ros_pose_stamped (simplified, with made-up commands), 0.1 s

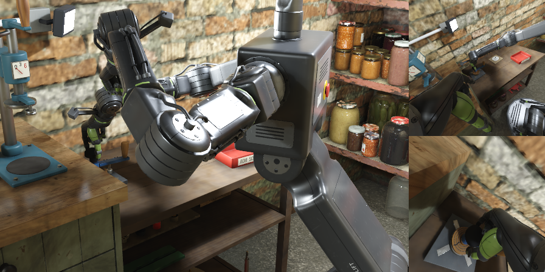R 630 -80 109, 0 1 -100, 84 -54 0, 37, tips 15 11 124, 15 83 126, 6 43 74, -10 40 66, -21 39 59. L 289 227 409, -20 -26 -95, -77 64 -1, 72, tips 15 12 123, 15 -106 124, 6 -44 74, -10 -40 66, -21 -39 60. Base. Camera -222 1167 750, 33 -87 -37, -93 -36 1
right_pose: {position: {x: 0.6296, y: -0.0800, z: 0.1092}, orientation: {x: -0.878, y: -0.479, z: -0.004, w: 0.003}}
right_gripper: {position: 0.0372}
right_thumb: {thumb_x: 0.0151, thumb_y: 0.0108, thumb_z: 0.1244}
right_index: {index_x: 0.0147, index_y: 0.0826, index_z: 0.1256}
right_middle: {middle_x: 0.0064, middle_y: 0.0434, middle_z: 0.0742}
right_ring: {ring_x: -0.0098, ring_y: 0.0400, ring_z: 0.0661}
right_little: {little_x: -0.0213, little_y: 0.0388, little_z: 0.0593}
left_pose: {position: {x: 0.2888, y: 0.2272, z: 0.4094}, orientation: {x: 0.420, y: -0.892, z: 0.075, w: 0.146}}
left_gripper: {position: 0.0719}
left_thumb: {thumb_x: 0.0151, thumb_y: 0.0123, thumb_z: 0.1230}
left_index: {index_x: 0.0154, index_y: -0.1055, index_z: 0.1238}
left_middle: {middle_x: 0.0063, middle_y: -0.0438, middle_z: 0.0744}
left_ring: {ring_x: -0.0100, ring_y: -0.0402, ring_z: 0.0664}
left_little: {little_x: -0.0209, little_y: -0.0394, little_z: 0.0599}
base: {forward: 0.0000, left: 0.0000, turn_left: 0.000}

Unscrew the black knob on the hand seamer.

right_pose: {position: {x: 0.6292, y: -0.0805, z: 0.1090}, orientation: {x: -0.923, y: -0.385, z: 0.001, w: 0.000}}
right_gripper: {position: 0.0153}
right_thumb: {thumb_x: 0.0151, thumb_y: 0.0227, thumb_z: 0.1244}
right_index: {index_x: 0.0147, index_y: 0.0708, index_z: 0.1256}
right_middle: {middle_x: 0.0064, middle_y: 0.0433, middle_z: 0.0738}
right_ring: {ring_x: -0.0099, ring_y: 0.0407, ring_z: 0.0655}
right_little: {little_x: -0.0210, little_y: 0.0389, little_z: 0.0594}
left_pose: {position: {x: 0.2889, y: 0.2277, z: 0.4093}, orientation: {x: 0.420, y: -0.892, z: 0.075, w: 0.146}}
left_thumb: {thumb_x: 0.0150, thumb_y: 0.0119, thumb_z: 0.1231}
left_index: {index_x: 0.0157, index_y: -0.1056, index_z: 0.1242}
left_middle: {middle_x: 0.0063, middle_y: -0.0436, middle_z: 0.0751}
left_ring: {ring_x: -0.0101, ring_y: -0.0402, ring_z: 0.0663}
left_little: {little_x: -0.0206, little_y: -0.0395, little_z: 0.0599}
